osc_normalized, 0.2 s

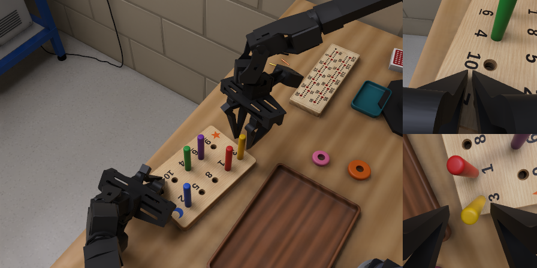R 344 -102 89, -11 26 -96, 91 -35 -20, 38. L 446 53 30, 8 -75 -66, -100 -7 -4, 4. Camera 132 341 771, 34 -48 -81, -82 -58 -1

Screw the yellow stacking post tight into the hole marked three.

[0.010, -0.012, -0.027, 0.370, 0.113, 0.112, -0.27, 0.000, 0.000, 0.000, 0.000, 0.000, 0.000, 0.87]
